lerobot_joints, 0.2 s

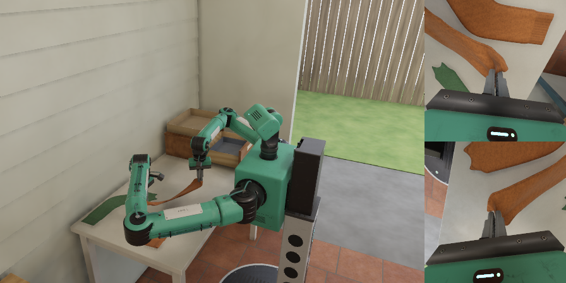R joints 100 28 -90 123 -80 89 -30, 419 -51 130, 0 -1 -100, 82 57 -1, 3. L joints 89 47 -80 106 92 -99 61, 567 228 131, 0 0 -100, -4 100 0, 4. Torso joints 519. Base. Camera -262 1246 1067, 38 -81 -44, -90 -43 1
{"right_j1.pos": 100.2, "right_j2.pos": 28.0, "right_j3.pos": -90.2, "right_j4.pos": 123.0, "right_j5.pos": -80.1, "right_j6.pos": 89.4, "right_j7.pos": -30.1, "right_grip.pos": 2, "left_j1.pos": 89.4, "left_j2.pos": 47.2, "left_j3.pos": -79.7, "left_j4.pos": 105.9, "left_j5.pos": 92.0, "left_j6.pos": -99.2, "left_j7.pos": 61.0, "left_grip.pos": 3, "t1.pos": 519.3, "forward.pos": 0.0, "left.pos": 0.0, "turn_left.pos": 0.0}

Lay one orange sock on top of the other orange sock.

{"right_j1.pos": 99.7, "right_j2.pos": 22.4, "right_j3.pos": -89.9, "right_j4.pos": 120.6, "right_j5.pos": -80.9, "right_j6.pos": 89.0, "right_j7.pos": -29.6, "right_grip.pos": 1, "left_j1.pos": 88.5, "left_j2.pos": 53.4, "left_j3.pos": -78.9, "left_j4.pos": 108.7, "left_j5.pos": 92.1, "left_j6.pos": -99.6, "left_j7.pos": 60.1, "left_grip.pos": 1, "t1.pos": 519.4, "forward.pos": 0.1, "left.pos": 0.0, "turn_left.pos": 0.0}
